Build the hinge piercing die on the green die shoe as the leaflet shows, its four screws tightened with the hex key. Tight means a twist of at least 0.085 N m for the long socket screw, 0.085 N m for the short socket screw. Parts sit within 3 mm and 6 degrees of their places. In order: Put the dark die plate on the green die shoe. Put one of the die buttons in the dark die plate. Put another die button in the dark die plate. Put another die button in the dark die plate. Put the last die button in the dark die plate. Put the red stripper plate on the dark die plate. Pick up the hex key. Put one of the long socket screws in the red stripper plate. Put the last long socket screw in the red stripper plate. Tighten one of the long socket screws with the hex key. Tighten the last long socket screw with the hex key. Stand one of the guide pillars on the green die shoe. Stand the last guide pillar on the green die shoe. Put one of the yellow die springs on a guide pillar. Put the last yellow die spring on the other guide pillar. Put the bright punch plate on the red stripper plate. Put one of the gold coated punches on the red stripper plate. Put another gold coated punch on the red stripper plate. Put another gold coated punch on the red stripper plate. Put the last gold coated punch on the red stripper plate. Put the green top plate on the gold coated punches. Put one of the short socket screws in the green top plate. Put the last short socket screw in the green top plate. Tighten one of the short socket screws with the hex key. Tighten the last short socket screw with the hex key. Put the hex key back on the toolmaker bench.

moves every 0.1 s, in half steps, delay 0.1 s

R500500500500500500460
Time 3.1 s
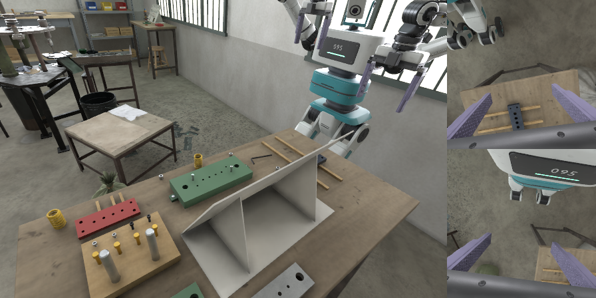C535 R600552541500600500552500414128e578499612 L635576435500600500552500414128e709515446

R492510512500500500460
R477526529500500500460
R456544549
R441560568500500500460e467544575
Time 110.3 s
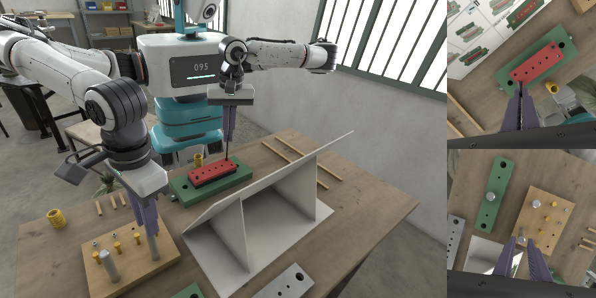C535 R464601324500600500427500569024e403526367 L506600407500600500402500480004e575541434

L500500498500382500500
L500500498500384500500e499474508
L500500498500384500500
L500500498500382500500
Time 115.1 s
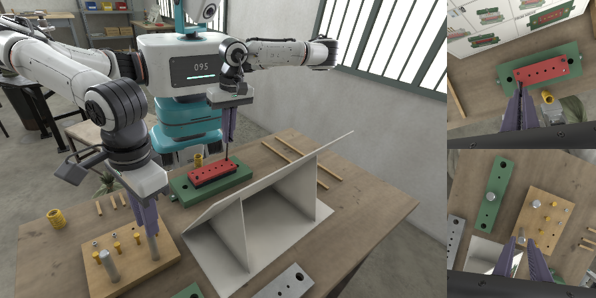C535 R464601324500600500427500569024e403526367 L506600406500600500411500455005e575538434

L488474488500422500500
L484480481500404500500
L479484475500396500500e473464495
L477488476500394500500
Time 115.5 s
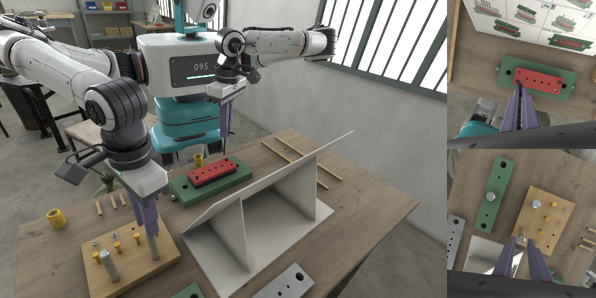C535 R464601324500600500427500569024e403526367 L503595403500600500453500412004e572531434

L477490476498394500500
L477492474498392500500e468470494
L475490474500392502500e464466494
L474490472500394502500e463466497
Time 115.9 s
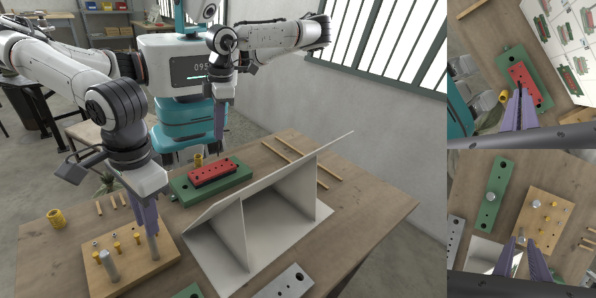C535 R464601324500600500427500569024e403526367 L498592397500600500532500405004e565524433

L477492474500394500500
L477492474500392500500
L475492474498392500500e461472499
L477492474498394500500e458468502
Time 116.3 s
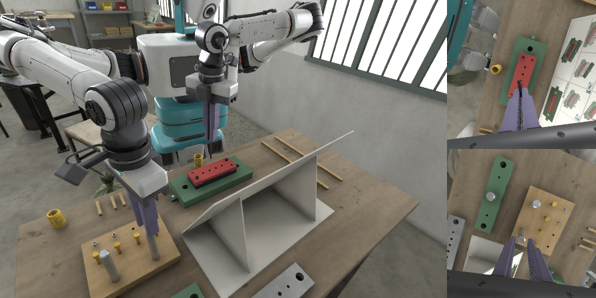C535 R464601324500600500427500569024e403526367 L492590391500600500591500458004e557518432

L477492474500394500500e456472502
L477492474500392502500e455476500
L476494472498394502500e455478500
L477500476498398500500e455482500
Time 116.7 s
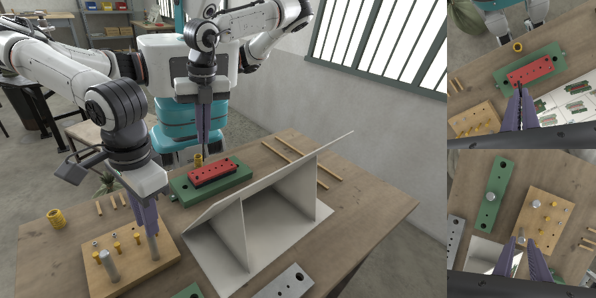C535 R464601324500600500427500569024e403527367 L487589386500600500593500537004e547512432

L480506479500406500500e457486500
L487512486500428500500
L495516493498452502500
L498510498498476500500
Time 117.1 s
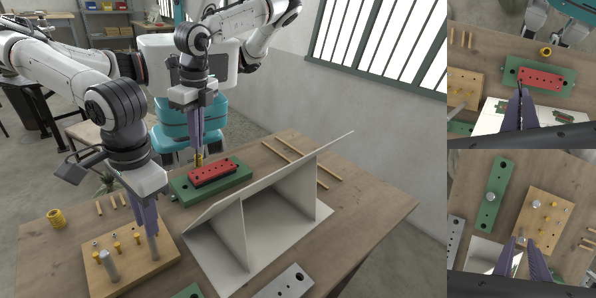C535 R464601324500600500427500569024e403526367 L484590382500600500557499582004e538508431

L500502500
L500500500
hold
L500504500
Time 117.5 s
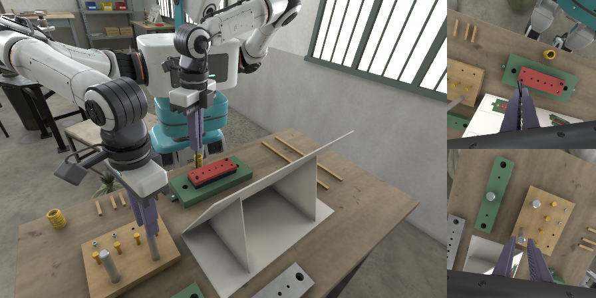C535 R464601324500600500427500569024e403526367 L483591382500600500548500588004e537508432

L500522502
L501540504
L500540502
L500530500
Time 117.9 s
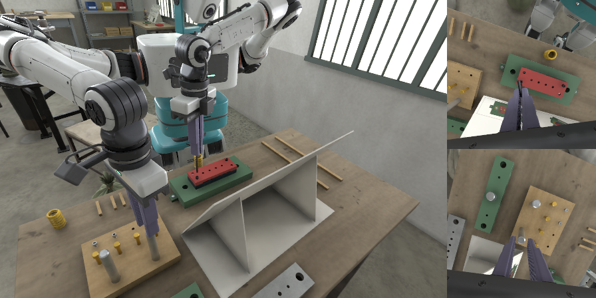C535 R464601324500600500427500569024e403526367 L484597382500600500549500587004e538510430

L500520500
L500512500500504500500
L500506500500526500500e501506496
L500504500502548500500
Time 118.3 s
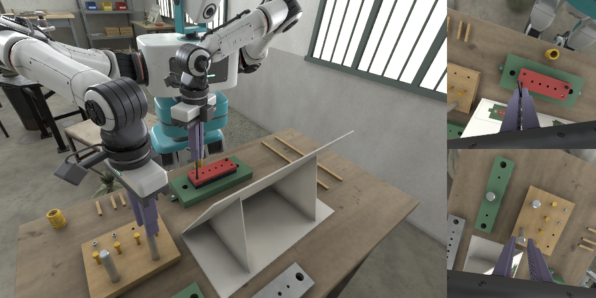C535 R464601324500600500427500569024e403526367 L483601382500600500552500586004e538512429

L500504500502540500500
L500504500500520500500
hold
hold
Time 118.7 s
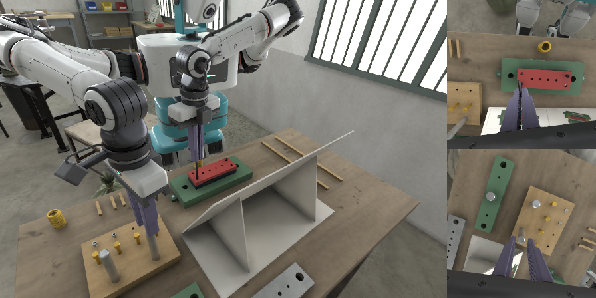C535 R464601324500600500427500569024e403527367 L483601382500600500571500571004e539514428

hold
L500502500500546500500e507510495
L500504500500594500500
L500504500502612500500e517530485
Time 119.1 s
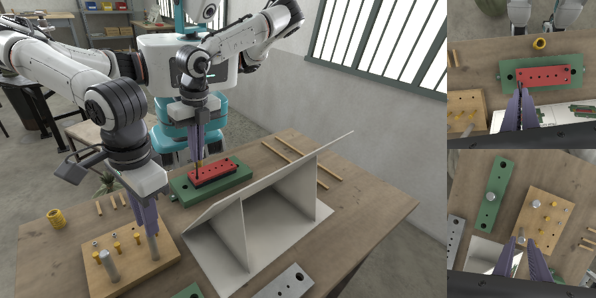C535 R464601324500600500427500569024e403526367 L483601382500600499586500552004e540515427

L500504500502612500500
L500504500500612500500e514530487
L500504500500614500500
L500504500500614500500e510528488
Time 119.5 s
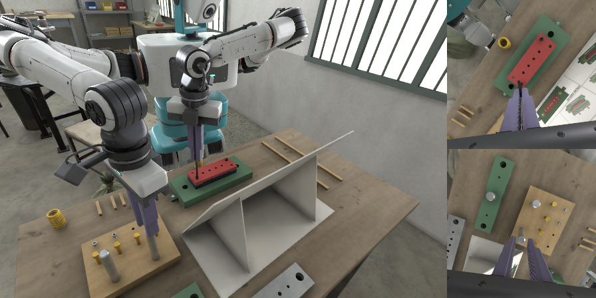C535 R464601324500600500427500569024e403527367 L483602382500600500595500470004e544521425

L500504500500612500500
L500504500500612500500
L500504500500614498500e504524491
L498504500500614498500
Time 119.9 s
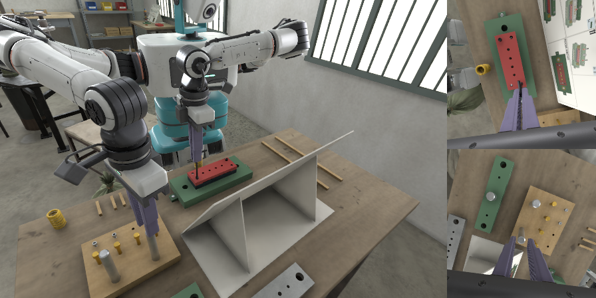C535 R464601324500600500427500569024e403526367 L483602382500600500540500409004e546527422

L498504500500612500500e505522493
L500504500500612500500
L500504502500614500500
L500504502500614500500e505518495
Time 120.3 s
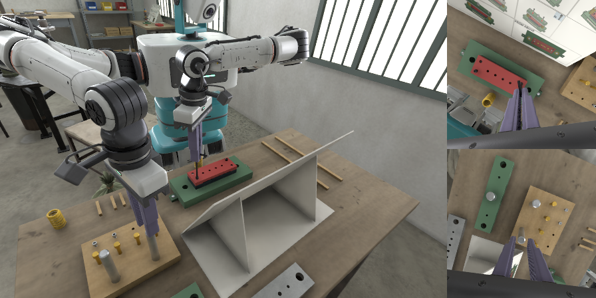C535 R464601324500600500427500569024e403527367 L483602382500600500458500409004e547532421

L500504502500612500500
L500504502500612500500
L500504500502614500500e503520495
L500504500502614500500
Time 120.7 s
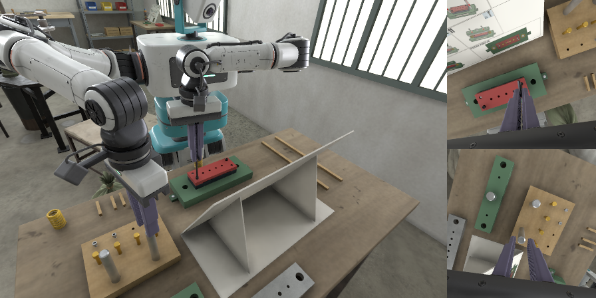C535 R464601324500600500427500569024e403526367 L483602382500600499404500472004e548536420

L500504502500612500500
L500504502500614500500e504516497
L500504502502606500500
L500504500502566500500
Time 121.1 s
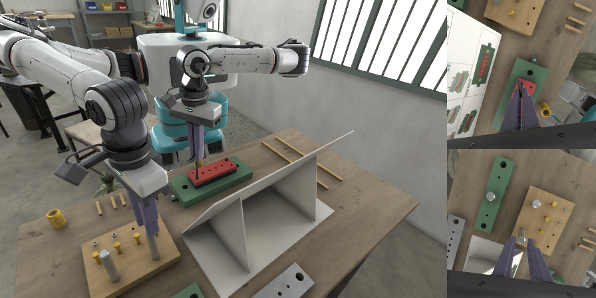C535 R464601324500600500427500569024e403526367 L483602382500600499411501545004e549540419

hold
hold
hold
L500494502
L500486500500492500500
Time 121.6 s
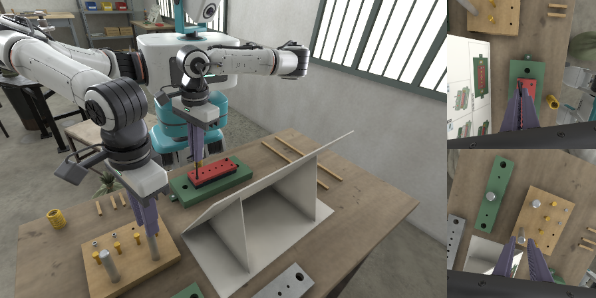C535 R464601324500600500427500569024e403526367 L483602382500600500427500568004e549541418

L500488500500452500500e499482504
L500494500500406500500e497478505
L498498500500386502500
L498500498500384502500
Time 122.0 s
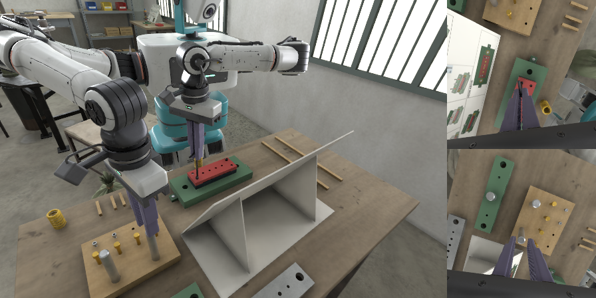C535 R464601324500600500427500569024e403526367 L483600382501600500412501548004e548538419

L500502498500384500500e497480505
L500500500500384500500
L500498500500382500500e495478505
L500500498500382500500
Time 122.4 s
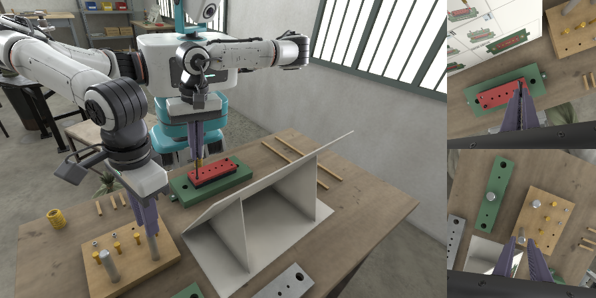C535 R464601324500600500427500569024e403526367 L483600382500600500412500453004e548534420

L500500498500384500500e493478505
L500500500500384500500
L500500498500382500500e493476507
L500500498500382502500
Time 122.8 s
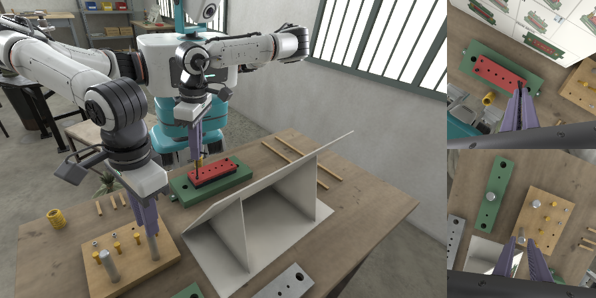C535 R464601324500600500427500569024e403526367 L483600382500600500481500402004e547530421

L500498500500382502500e494474509
L502500500500382500500
L502500500500384500500e490472510
L502500500500384500500
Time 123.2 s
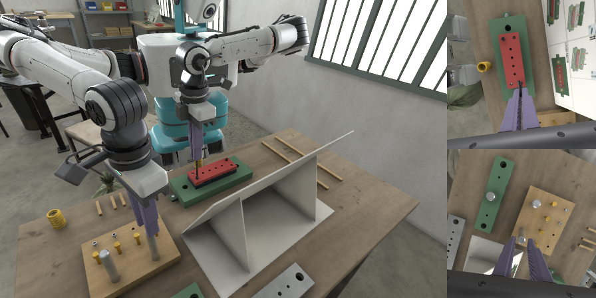C535 R464601324500600500427500569024e403526367 L483600382500600500556500417004e545524423

L502500500500382500500e488472512
L500500500500382502500
L500498502500382502500e484468515
L500500502500384500500
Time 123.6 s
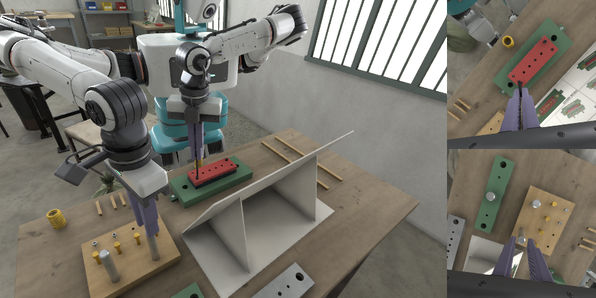C535 R464601324500600500427500569024e403526367 L483600381500600500600500502004e543518426

L500500502500384500500
L500500502500382500500e477468517
L500500500500382500500
L500500500500392500500e487486508
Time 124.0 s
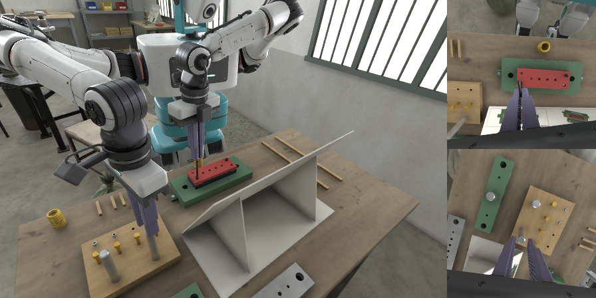C535 R464601324500600500427500569024e403526367 L484600382500600500562500579004e538512429

L500506500500432502500
L500512500500484502500
L500512500500546500500
L500508500500594498500
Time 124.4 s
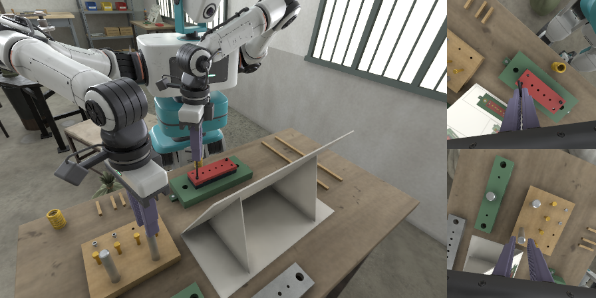C535 R464601324500600500427500569024e403526367 L483601382500600500514500599004e537510430

L502504500500614500500e523532483
L502504500500618500500
L502504500500618500500e517532485
L500504498500618498500
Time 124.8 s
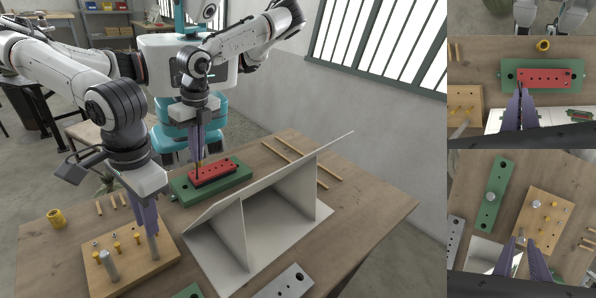C535 R464601324500600500427500569024e403526367 L483602382500600500581500559004e542517426

L500504498500618498500
L500504498500618500500e512530488
L500504498500618500500
L500504500500618500500e508526488
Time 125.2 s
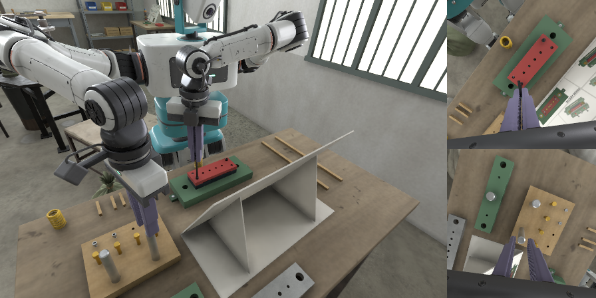C535 R464601324500600500427500569024e403527367 L483602382500600500599500485004e545523424

L500504500500618500500
L500504500500618500500
L500504500500618498500e505524493
L500504500500618500500
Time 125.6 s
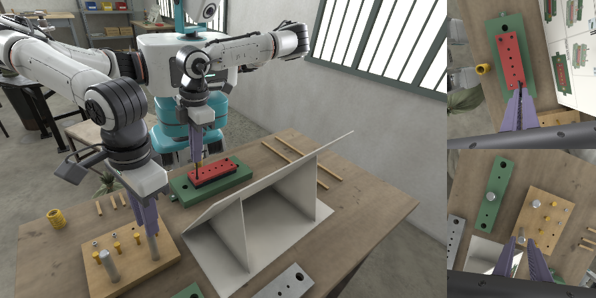C535 R464601324500600500427500569024e403526367 L483602382500600500541500409004e547529421

L500504500500618500500e505520495
L500504500500618500500
L500504500500618500500
L500504500500618500500e503518495
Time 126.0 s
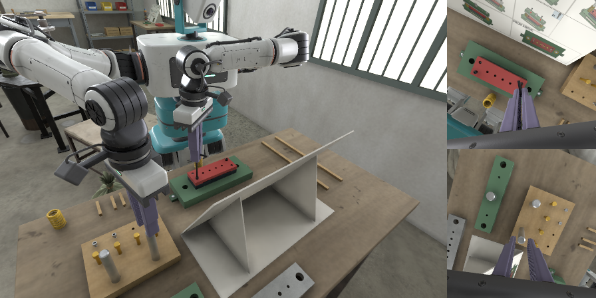C535 R464601324500600500427500569024e403527367 L483602382500600501455500411004e547534420

L500504500498618500500e504506499
L500504502498618500500e504506499
L500504500500620500500
L502504500500620500500e501514496
